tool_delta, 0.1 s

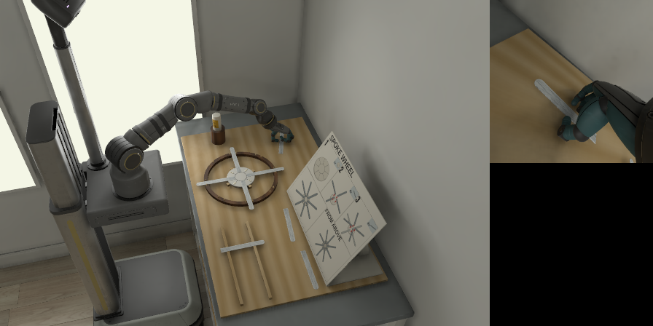R 133 1321 1516, 0 100 0, 100 0 -10, 14, tips 14 21 90, 14 58 91, 5 36 63. Base. Camera 1330, -1 69 73, 100 2 0

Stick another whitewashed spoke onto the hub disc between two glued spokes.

R500500501500500500501t500501500i500499501m500500500 B500500500
